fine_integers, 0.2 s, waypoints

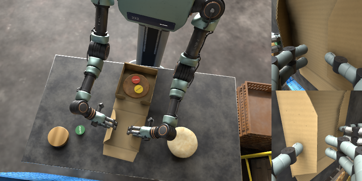R 579 -75 54, 6 66 -75, -8 75 66, 36, tips 0 -31 145, 12 22 147, -12 21 147. L 581 45 38, 9 -70 -71, 7 71 -70, 27, tips 0 22 144, 12 -23 146, -12 -23 146. Base. Camera 781 82 1172, -37 -7 -93, -27 96 3
57944,-7498,5381,-883,28562,10807,3580,0,-3131,14504,1152,2174,14666,-1152,2143,14681,58144,4508,3774,445,28059,-11538,2737,0,2179,14396,1152,-2269,14644,-1151,-2266,14634,0,0,0

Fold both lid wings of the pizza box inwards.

57989,-5874,4128,-865,28428,11275,3296,0,-2689,14422,1152,2244,14680,-1151,2164,14681,57998,4474,2911,322,28219,-11381,4949,0,4430,14789,1152,-2154,14569,-1152,-2278,14624,-14,1,5
